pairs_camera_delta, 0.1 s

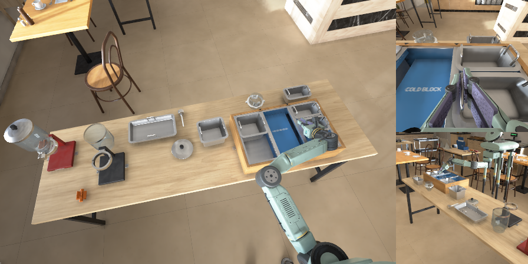R 612 -58 1194, -9 -42 90, 98 -19 1, 5. Base. Camera 1194, -7 -48 -87

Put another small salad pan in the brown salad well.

position x=+0 y=+0 z=+0 rotation rx=+0.0 ry=+0.1 rz=+0.0 grip=+18 | base forward=+0 left=+0 turn_left=+0.0
